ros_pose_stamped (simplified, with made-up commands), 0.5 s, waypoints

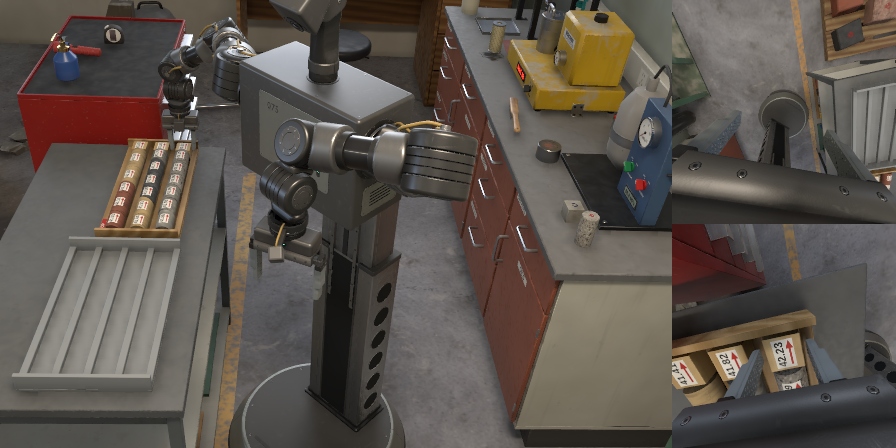R -107 -757 872, 0 0 -100, -71 70 0, 58. L 385 246 1242, 0 0 -100, 34 -94 0, 110. Base. Camera 1066 949 2128, -60 -52 -61, -69 73 5
right_pose: {position: {x: -0.1067, y: -0.7569, z: 0.8718}, orientation: {x: -0.386, y: 0.923, z: 0.000, w: 0.000}}
right_gripper: {position: 0.0580}
left_pose: {position: {x: 0.3848, y: 0.2462, z: 1.2420}, orientation: {x: -0.985, y: -0.175, z: 0.000, w: 0.000}}
left_gripper: {position: 0.1100}
base: {forward: 0.0000, left: 0.0000, turn_left: 0.000}

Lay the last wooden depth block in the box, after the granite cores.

right_pose: {position: {x: -0.0807, y: -0.7560, z: 0.9546}, orientation: {x: -0.386, y: 0.922, z: 0.004, w: 0.000}}
left_pose: {position: {x: 0.3848, y: 0.2468, z: 1.2418}, orientation: {x: -0.985, y: -0.175, z: 0.000, w: 0.000}}
